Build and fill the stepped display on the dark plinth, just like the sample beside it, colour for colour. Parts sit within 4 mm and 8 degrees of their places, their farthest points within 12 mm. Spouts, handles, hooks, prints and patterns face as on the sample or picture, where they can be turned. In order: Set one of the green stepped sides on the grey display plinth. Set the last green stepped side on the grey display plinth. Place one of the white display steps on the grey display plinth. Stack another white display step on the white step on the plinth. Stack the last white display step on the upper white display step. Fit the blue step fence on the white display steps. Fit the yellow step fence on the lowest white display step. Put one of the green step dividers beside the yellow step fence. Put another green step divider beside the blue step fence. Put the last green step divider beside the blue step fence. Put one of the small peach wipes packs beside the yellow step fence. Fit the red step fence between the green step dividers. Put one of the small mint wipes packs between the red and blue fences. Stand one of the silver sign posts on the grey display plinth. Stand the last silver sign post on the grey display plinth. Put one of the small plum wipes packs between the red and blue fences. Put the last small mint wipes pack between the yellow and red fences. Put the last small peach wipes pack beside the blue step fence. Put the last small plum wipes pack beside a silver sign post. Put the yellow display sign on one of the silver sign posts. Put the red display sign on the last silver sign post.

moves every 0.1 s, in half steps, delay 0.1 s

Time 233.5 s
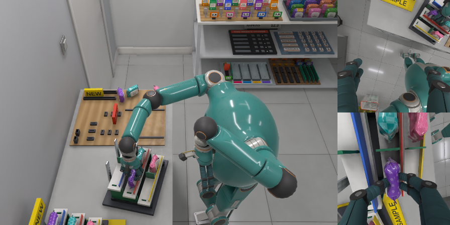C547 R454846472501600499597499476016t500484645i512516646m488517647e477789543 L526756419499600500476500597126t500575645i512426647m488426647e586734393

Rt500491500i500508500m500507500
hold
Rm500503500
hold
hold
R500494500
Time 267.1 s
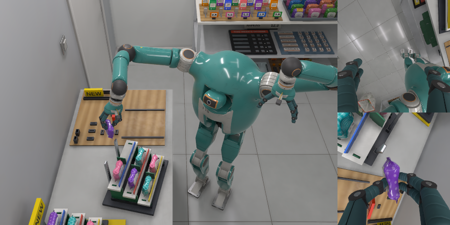C547 R423817526468594486414465463017t500482645i512516646m488516646e442769609 L609756491499600499414500551126t500575645i512426647m488426647e670734515

hold
hold
R500490500
R502480500
R509468494500506500500
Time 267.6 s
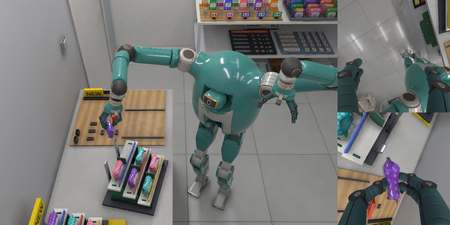C547 R423816526468594486414465463017t500482645i512516646m488516646e442768609 L609756491499600499414500551126t500575645i512426647m488426647e670734515

R517462484500516498500
R535464465501530496500
R554474447501546496500
R565490434501558496500
R569504431501562496500
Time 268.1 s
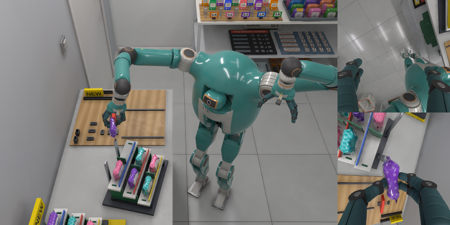C547 R430808519468595494407468483017t500482645i512516646m488516646e445766596 L609756491499600499414500551126t500575645i512426647m488426647e670734515

R557522444501550496500
R539536463499534496500e525510447
R518552482500520498500e509516477
R505558493
R500562500
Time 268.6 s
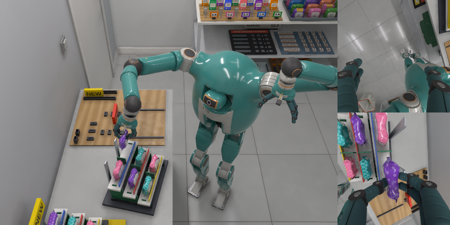C547 R443815507472596506407471521017t500482645i512516646m488516646e453768577 L609756491499600499414500551126t500575645i512426647m488426647e670734515

R500550500498500500500
R500536500
R500522500
R500510500
hold
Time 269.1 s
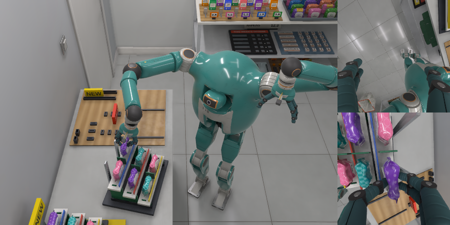C547 R443828507472596506407471522017t500482645i512516646m488516646e451774577 L609756491499600499414500551126t500575645i512426647m488426647e670734515

hold
hold
R500502502
R500508502
R500516502
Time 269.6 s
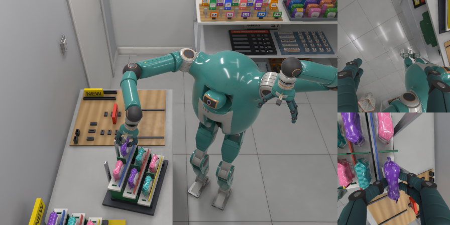C547 R443829507472596506407471522017t500482645i512516646m488516646e451774577 L609756491499600499414500551126t500575645i512426647m488426647e670734515

R500520500502502500500
R500522500
R500522500500500500500
R500520500
R500512500
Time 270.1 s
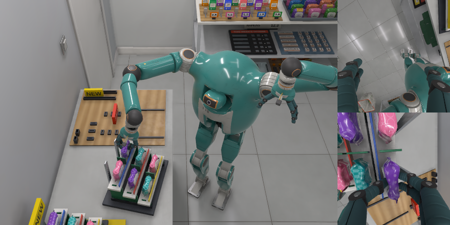C547 R443834507472596507407471522017t500482645i512516646m488516646e451777577 L609756491499600499414500551126t500575645i512426647m488426647e670734515

R500506500
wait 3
Rt500502499m500499500
Rt500498500i500503500m500503501
Rt500493500i500507500m500507500
Rt500492500i500508500m500508500
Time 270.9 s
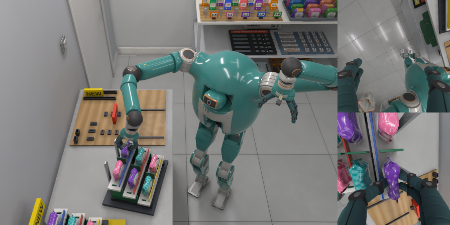C547 R443836507472596507407471522018t500482645i512517647m488516646e451778577 L609756491499600499414500551126t500575645i512426647m488426647e670734515

hold
hold
hold
hold
R500494500
R500484500
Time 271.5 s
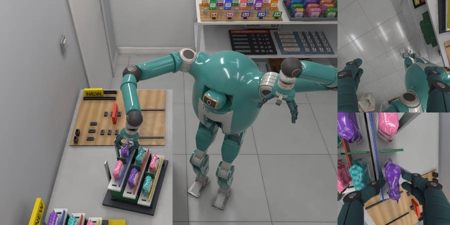C547 R443836507472596507407471522034t500474645i512525647m488524646e451778577 L609756491499600499414500551126t500575645i512426647m488426647e670734515

R500468500
R500450500
R498440509500502498500t500501500i500499500m500499500e502466508
R491442525500506498500t500503500i500498500m500498500
R478456548500512498500t500501500i500499500m500499500
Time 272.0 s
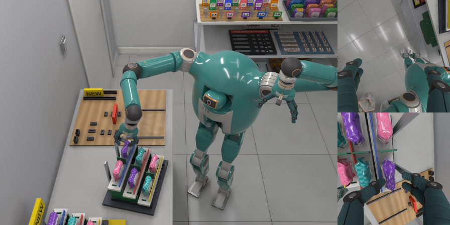C547 R443825508472596507407472523034t500474645i512525647m488524646e451773578 L609756491499600499414500551126t500575645i512426647m488426647e670734515

R465476573499520496500t500502500i500498500m500498500
R454496594499526496500m500499500
R450512606499528496500t500503500i500498500m500498500
R448522608499530494500t500500501i500499500m500500501
R448530608497530495500t500499500e482500602
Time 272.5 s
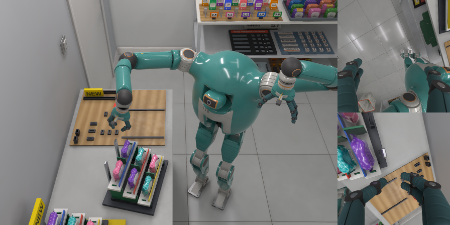C547 R433820529477597511412474541028t500477645i512522646m488522646e444770597 L609756491499600499414500551126t500575645i512426647m488426647e670734515

R448534608497528497500t500499500i500501500m500501500e490496601
R450536607499528496500
R450538607499528496500
R448534606497530497500
R448534606495530497500
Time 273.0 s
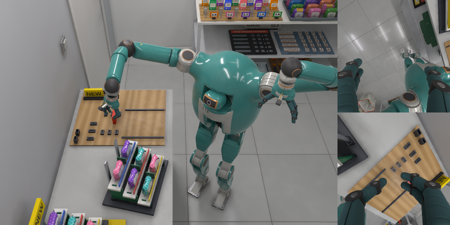C547 R420830559484598514426479564029t500477645i512523647m488523647e442770624 L609756491499600499414500551126t500575645i512426647m488426647e670734515

R448536608495528497500
R448536608497528497500
R448536608497528497500
R448536608496528499500
R450534607496530499500
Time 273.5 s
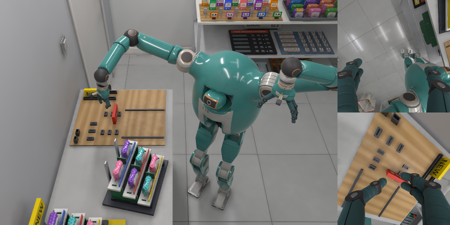C547 R405839589491599514446484582029t500477645i512523647m488523647e447768645 L609756491499600499414500551126t500575645i512426647m488426647e670734515

R450534607495528497500
R450536607496528499500
R448536608496528499500
R448534608496528499500
R450536606496528499500
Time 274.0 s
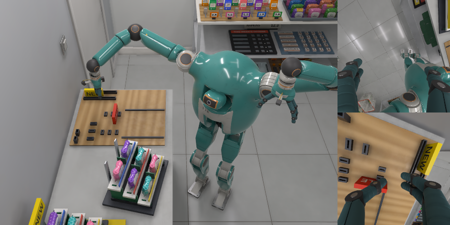C547 R392849619497599511471488595029t500477645i512523647m488523647e451766653 L609756491499600499414500551126t500575645i512426647m488426647e670734515

R450536606496528501500
R454536596496526501500
R461534581496522501500
R472530558498516500500
R485522532500508502500
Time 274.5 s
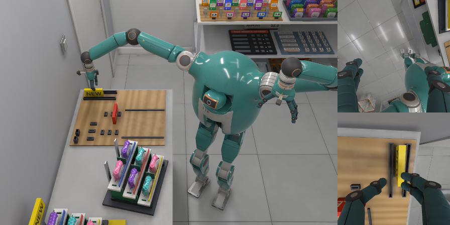C547 R379859646500600507495493600029t500477645i512523647m488523647e448773650 L609756491499600499414500551126t500575645i512426647m488426647e670734515

R493514514500504502500
hold
R500502500500500500500
R500500500
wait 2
R500504498
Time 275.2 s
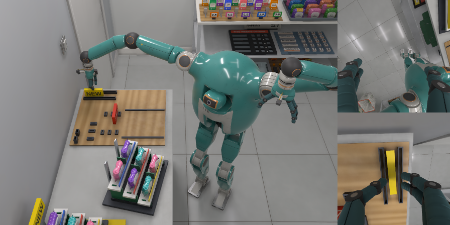C547 R377862651500600507499493600029t500477645i512523647m488523647e446777649 L609756491499600499414500551126t500575645i512426647m488426647e670734515

R498512498
R496526499
R495536497
R496536499e490522482
R498530500t500504500i500496500m500496500
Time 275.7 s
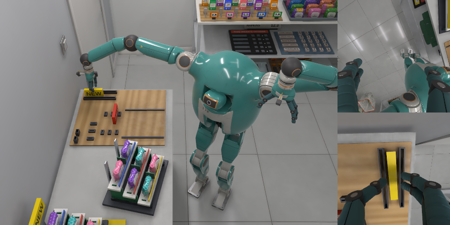C547 R376867651500600507500493600029t500477645i512523647m488523647e445781647 L609756491499600499414500551126t500575645i512426647m488426647e670734515

R498516498t500505500i500495500m500495500
Rt500505500i500495500m500495500
Rt500505500i500495500m500495500
Rt500505500i500495500m500495500
Rt500505500i500495500m500495500
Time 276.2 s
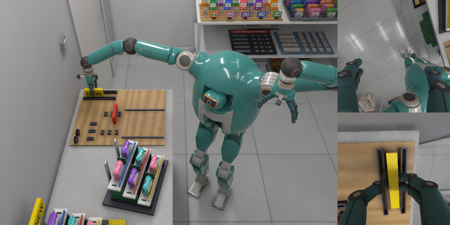C547 R376872651500600507500493600018t500482645i512517647m488517647e444783645 L609756491499600499414500551126t500575645i512426647m488426647e670734515

Rt500501500i500499500m500499500
Rt500512494i500491496m500491496
Rt500523488i500483492m500482492
Rt500530482i500477488m500476488
R500498500t500529483i500477489
R502490500
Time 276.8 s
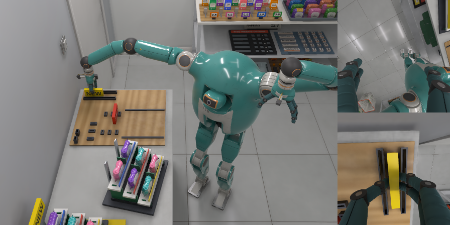C547 R376872651500600507500493600012t500486645i512514646m488515646e444783645 L609756491499600499414500551126t500575645i512426647m488426647e670734515

R502478500500498500500t500528484
R503458495
R507444486500496500500
R514440462500490500500
R525442437500482500500
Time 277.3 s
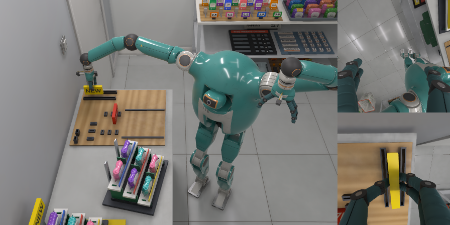C547 R377863649500600507498493600012t500486644i512514646m488514646e446777648 L609756491499600499414500551126t500575645i512426647m488426647e670734515

R532446415500476500500
R539452399500472498500
R539456391500470498500
R539454391500470498500
R541454392500470498500
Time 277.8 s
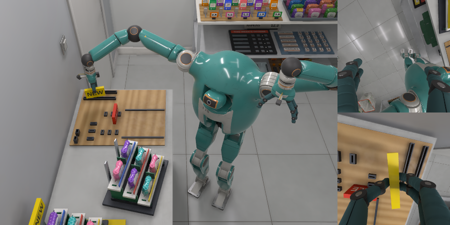C547 R385849625498600507474493596012t500486644i512514646m488514646e450767652 L609756491499600499414500551126t500575645i512426647m488426647e670734515

R541454392500470500500
R541454390498470500500
R541454390498470498500
R541456390500470498500
R541456390500470498500
